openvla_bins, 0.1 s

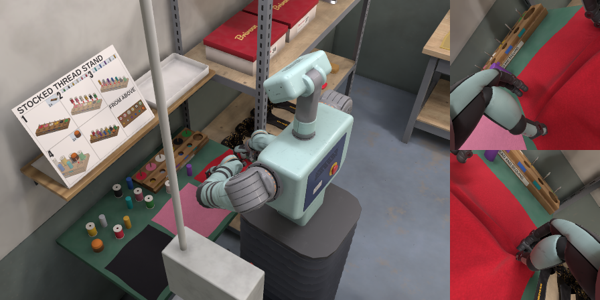R 69 52 2112, 2 71 71, -81 -40 42, 0, tips 13 38 102, 18 48 105, 4 46 104. L -34 138 2006, 3 71 71, 75 45 -48, 61, tips 12 -3 104, 18 -76 105, 3 -76 105. Base. Camera 1544, -2 -71 -71

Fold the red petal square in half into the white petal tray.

128 128 128 128 128 128 0 128 128 128 128 128 128 128 128 128 128 130 130 128 128 128 192 128 128 128 128 128 128 128 128 128 128 128 128
